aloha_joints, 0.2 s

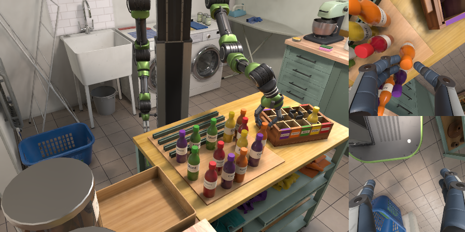R joints 3 -24 64 -2 -74 -1, 99 -224 573, 9 0 -100, 100 -1 9, 126, tips 0 -75 146, 12 74 147, -12 74 147. L joints 1 50 52 -34 -84 -118, 764 285 1044, -2 -3 -100, 43 90 -4, 27, tips 0 22 146, 12 -21 147, -12 -22 146. Torso joints 706. Base. Camera 1658 -284 1731, -82 14 -56, 16 99 1
[0.012, 0.876, 0.905, -0.586, -1.467, -2.065, 0.21, 0.000, 0.022, 0.146, 0.012, -0.021, 0.147, -0.012, -0.022, 0.146, 0.053, -0.424, 1.109, -0.028, -1.289, -0.026, 1.00, 0.000, -0.075, 0.146, 0.012, 0.074, 0.147, -0.012, 0.074, 0.147, 0.706, 0.000, 0.000, 0.000]

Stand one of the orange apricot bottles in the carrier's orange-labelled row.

[0.012, 0.875, 0.883, -0.586, -1.449, -2.053, 0.14, 0.000, 0.017, 0.146, 0.012, -0.016, 0.147, -0.012, -0.018, 0.147, 0.053, -0.424, 1.108, -0.028, -1.289, -0.026, 1.00, 0.000, -0.075, 0.146, 0.012, 0.074, 0.147, -0.012, 0.074, 0.147, 0.706, 0.000, 0.000, 0.000]
